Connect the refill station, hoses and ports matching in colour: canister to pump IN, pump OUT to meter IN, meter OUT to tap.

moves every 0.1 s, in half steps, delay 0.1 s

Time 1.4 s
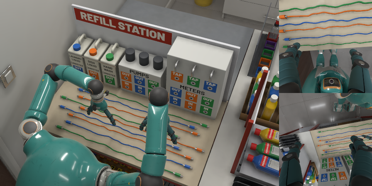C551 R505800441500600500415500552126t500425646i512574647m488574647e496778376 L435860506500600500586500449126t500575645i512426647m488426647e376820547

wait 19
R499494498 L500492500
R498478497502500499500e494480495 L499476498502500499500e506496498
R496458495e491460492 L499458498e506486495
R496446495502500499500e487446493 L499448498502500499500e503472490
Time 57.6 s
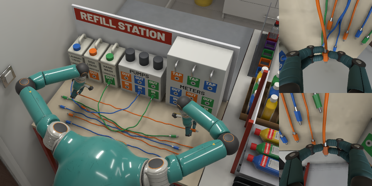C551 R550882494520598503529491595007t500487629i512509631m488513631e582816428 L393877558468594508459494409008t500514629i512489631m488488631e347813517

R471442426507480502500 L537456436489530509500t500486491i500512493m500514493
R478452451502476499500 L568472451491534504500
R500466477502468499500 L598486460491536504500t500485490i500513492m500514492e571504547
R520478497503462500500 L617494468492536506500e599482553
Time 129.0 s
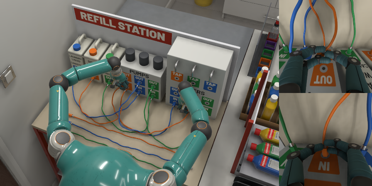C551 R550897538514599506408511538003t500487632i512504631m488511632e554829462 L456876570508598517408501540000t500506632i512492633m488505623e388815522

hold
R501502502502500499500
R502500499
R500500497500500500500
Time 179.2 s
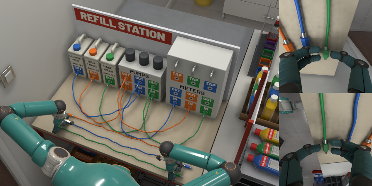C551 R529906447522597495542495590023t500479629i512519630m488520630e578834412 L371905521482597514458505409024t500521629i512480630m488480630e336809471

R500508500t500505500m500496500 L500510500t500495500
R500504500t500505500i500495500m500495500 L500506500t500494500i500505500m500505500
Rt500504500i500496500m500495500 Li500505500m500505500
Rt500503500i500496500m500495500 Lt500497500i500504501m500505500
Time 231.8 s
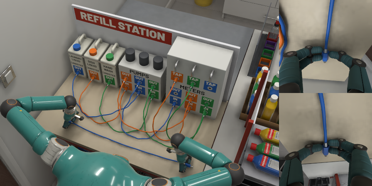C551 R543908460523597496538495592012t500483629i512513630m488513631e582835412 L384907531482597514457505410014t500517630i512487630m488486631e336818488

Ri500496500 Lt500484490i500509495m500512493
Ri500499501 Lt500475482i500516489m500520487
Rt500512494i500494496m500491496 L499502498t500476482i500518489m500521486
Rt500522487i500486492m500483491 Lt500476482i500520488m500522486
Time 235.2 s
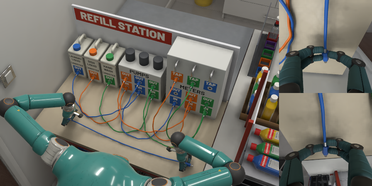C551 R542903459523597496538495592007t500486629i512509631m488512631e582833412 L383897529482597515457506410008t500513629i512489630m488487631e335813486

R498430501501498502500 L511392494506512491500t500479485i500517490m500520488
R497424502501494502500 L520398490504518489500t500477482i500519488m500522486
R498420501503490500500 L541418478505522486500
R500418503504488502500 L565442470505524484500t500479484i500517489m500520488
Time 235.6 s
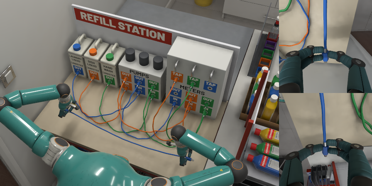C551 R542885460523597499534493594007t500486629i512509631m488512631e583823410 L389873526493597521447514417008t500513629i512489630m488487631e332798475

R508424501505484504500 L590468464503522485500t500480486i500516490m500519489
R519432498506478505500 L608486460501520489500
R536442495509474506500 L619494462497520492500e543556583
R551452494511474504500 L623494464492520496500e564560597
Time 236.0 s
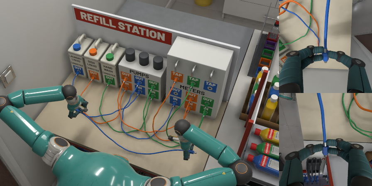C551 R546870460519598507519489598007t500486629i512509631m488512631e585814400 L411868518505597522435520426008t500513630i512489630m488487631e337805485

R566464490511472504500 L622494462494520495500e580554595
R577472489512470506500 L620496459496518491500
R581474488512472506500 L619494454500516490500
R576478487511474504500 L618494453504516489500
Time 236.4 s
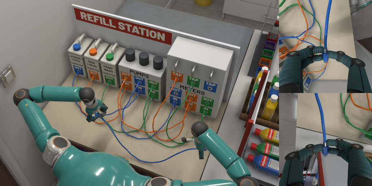C551 R561863458512598519499481598007t500486629i512509631m488512631e584805379 L437867509512598518427521435008t500513630i512489630m488487631e356816504

R566482490510476503500 L610496453506514491500
R552486493507480502500 L597498459507510492500
R535492496506488501500 L578498460514504502500
R520496497503492500500 L559498462520500507500
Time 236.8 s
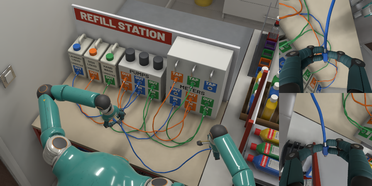C551 R572860456507596526486476596007t500486629i512509631m488512631e581800368 L458866500517596524423528443008t500513630i512489630m488487631e380821514

R510498497 L533498474515498506500
hold
hold
hold
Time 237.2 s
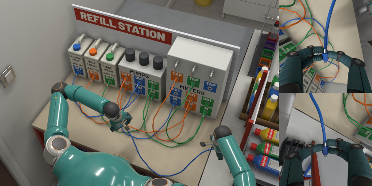C551 R573860456506596526484475596007t500486629i512509631m488512631e581799367 L462866497514594530423529444008t500513630i512489630m488487631e390821516

hold
hold
R500502500
L500500500
hold
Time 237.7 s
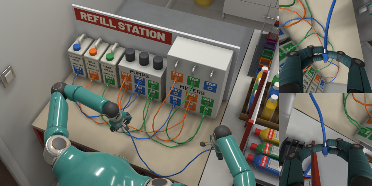C551 R573860456506596526484475596007t500486629i512509631m488512631e581799367 L462866497514594530423529444008t500513630i512489630m488487631e390821516

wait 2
B501502500
B504506500
R498500501 B508512500
L498502504500500500500 B512519500
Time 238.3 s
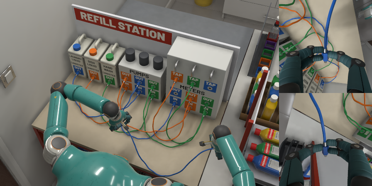C551 R572860458506596526484475596007t500486629i512509631m488512631e579799370 L460866499514594530423529444008t500513630i512489630m488487631e388821518

B516525500
B519529500
B521532500
L500500500 B521534500
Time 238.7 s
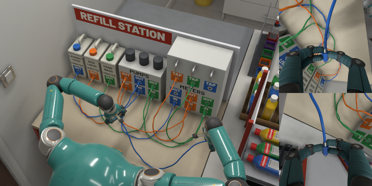C551 R565860469506596526484475596007t500486629i512509631m488512631e574799378 L453866510514594530423529444008t500513630i512489630m488487631e383821527

Le499492498 B522535501
B521534501
B520531500
B518527500
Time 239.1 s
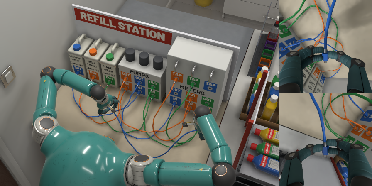C551 R554860485506596526484476596007t500486629i512509631m488512631e562799396 L442866526514594530423529444008t500513630i512489630m488487631e370820545

B515523500
B511518500
B507511500
B503505500
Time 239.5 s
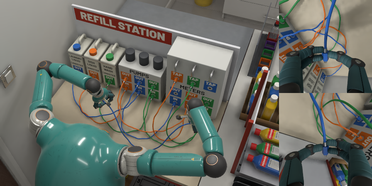C551 R549860493506596526484476596007t500486629i512509631m488512631e557799404 L437866534514594530423529444008t500513630i512489630m488487631e365820553

hold
hold
hold
hold
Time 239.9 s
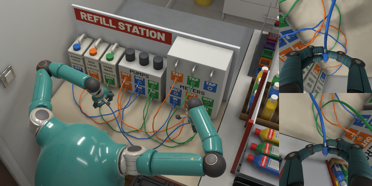C551 R549860493506596526484475596007t500486629i512509631m488512631e556799404 L437866534514594530423529444008t500513630i512489630m488487631e365820553

hold
hold
hold
hold
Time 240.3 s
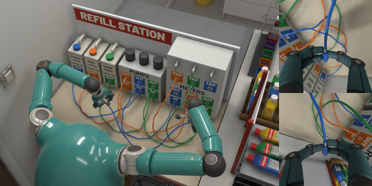C551 R549860493506596526484475596007t500486629i512509631m488512631e556799405 L437866534514594530423529444008t500513630i512489630m488487631e365820553

hold
R501494502500498500500 L508498497500504497500
R504488502501496502500 L521498491501510492500
R506480505504492502500 L540496487501518489500
R510470507506488501500 L556494485502526483500
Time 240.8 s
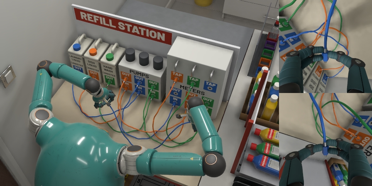C551 R549858494504596527481474595007t500486629i512509631m488512631e556799404 L442865532520593530420533450008t500513630i512489630m488487631e367821553

R516460511507482502500 L570492479503532478500
R515450513508478504500 L576492474504536472500
R519442515509474506500 L578492473505538471500
R522440516509472506500 L577494472506540468500t500478483i500518489m500521487
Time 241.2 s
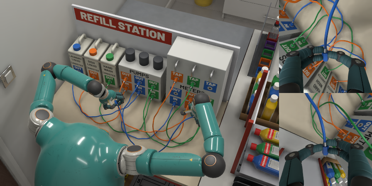C551 R552849496498595532469469590007t500486629i512509631m488512631e555798403 L456864528541588525418548469008t500513630i512489630m488487631e370824553

R521446517511472504500 L578496470507540467500
R521454517511472504500 L578496470509540466500
R523466517511472504500 L578496468509540466500t500476480i500520487m500523485
R523476517511472504500 L577498469509540466500t500474478i500522485m500525483e511540494
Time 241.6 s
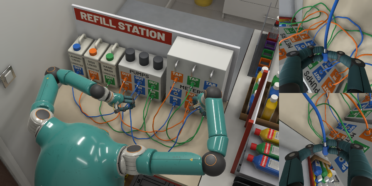C551 R557837501486591538451460577007t500486629i512509631m488512631e556799406 L476862520570571511429570499007t500513630i512489630m488487631e373835552

R523488517511472504500 L575500476510540467500e508536494
R522500516511472504500 L570500489510538470500t500474477e505532494
R522508516511472504500 L562502518506532475500e499516496
R522514516511472504500 L552506548504526479500e493496500
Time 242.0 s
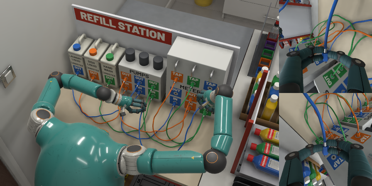C551 R561836504475588541439453563007t500486629i512509631m488512631e558800409 L490861517583555496446582520007t500513630i512490630m488488631e375840551

R522514519511472504500 L545508579502518486500e496476505
R520516520511474504500 L543510596501512492500t500474478i500521486m500525484
R517518522510478503500 L547512595502506496500t500477482i500519488m500522487
R514518525508480501500 L554514580t500480485i500516490m500520489
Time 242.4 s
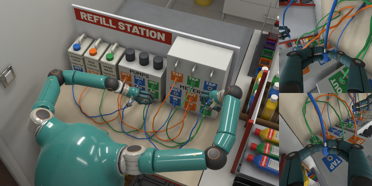C551 R566839509462582542429445544007t500486629i512509631m488512631e560806416 L502863536587548486457586527007t500513630i512490630m488488631e377835552

R507520525507484502500 L559520548502502499500t500478483i500518489m500521487
R502522526506486501500 L563526523t500476480i500520487m500523485
R499520528503490500500 L566530500
R499514531501494502500 L566532485t500478483i500518489m500521487
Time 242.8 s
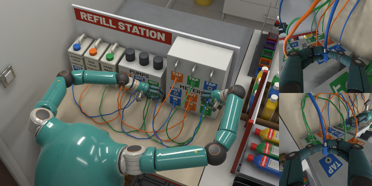C551 R567844514456580541426442534007t500486629i512509631m488512631e561811424 L516868543587547486458586528007t500513630i512490631m488488631e390839550

R499512528501496502500 L560530479500498500500t500476480i500520487m500523485
R500510523500496500500e500506530 L551526484t500478483i500517489m500521487
R501506517e499500521 L537520489t500479484m500520488
R500504510 L524512492
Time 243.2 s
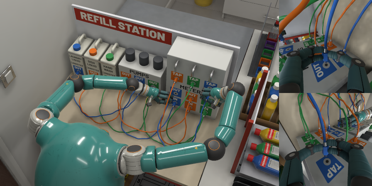C551 R567846520455580540425442531007t500486629i512509631m488512631e561813430 L527874539587547486458586527007t500513630i512490631m488488631e402842545

R501502504500500500500
hold
L500500500
L500500500
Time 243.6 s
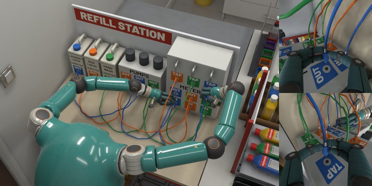C551 R567846520455580540425442531007t500486629i512509631m488512631e561813431 L528875539587547486458586527007t500513630i512490631m488488631e403842545

hold
hold
hold
hold
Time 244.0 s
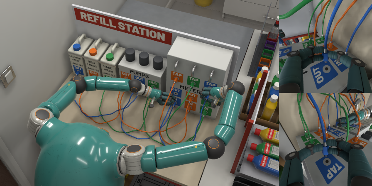C551 R567846520455580540425442531007t500486629i512509631m488512631e561813431 L528875539587547486458586527007t500513630i512490631m488488631e403842545

hold
hold
hold
hold
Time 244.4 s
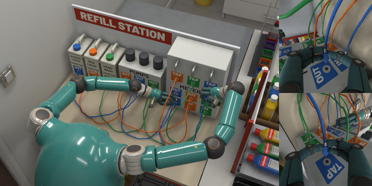C551 R567846520455580540425442531007t500486629i512509631m488512631e561813431 L528875539587547486458586527007t500513630i512490631m488488631e403842545

R499498498
R501498504 L502500506
R503498513498498501500 L502500516498502501500
R503500523 L503500523497504502500
R506500531 L506498531495506504500
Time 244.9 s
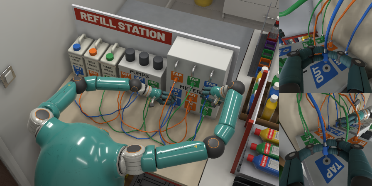C551 R567846522454580539425441531007t500486629i512509631m488512631e561814435 L529875541587548485457586527007t500513630i512490631m488488631e404843544

R509498531 L509498531
R511498527 L511500527498502501500
R510498523 L510500523
R508500517 L508500517
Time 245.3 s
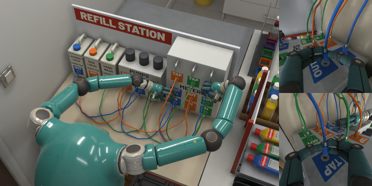C551 R569846528454580539425441531007t500486629i512509631m488512631e560815443 L530874547586548482457586527007t500513630i512490631m488488631e408845542

R504500512500500500500 L504500512t500478483m500521487
R503500510t500523483i500480486m500479487 Lt500476480i500520486m500523485
Rt500525481i500478485m500477486 Lt500474478i500521485m500525483
Rt500527478i500477483m500476484 Lt500473476i500522484m500526482
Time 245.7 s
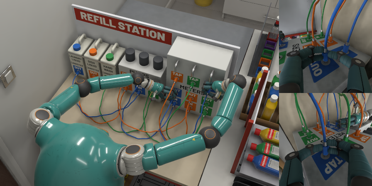C551 R570846529453580538425441531007t500486629i512509631m488512631e559815445 L531874548585549482457586527007t500513630i512490631m488488631e409845541

hold
R504500512m500475483 L503500513
R505500516i500476483 L506500518
R505500516 L509502521
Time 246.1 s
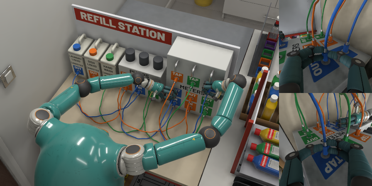C551 R570846530454580538425441531007t500486630i512509631m488512631e559815445 L531874548586548482457586527007t500513630i512490631m488488631e409845541

R505500516 L506502521
R505500519 L508502527
R507500522 L510502530
R509502521 L510500533
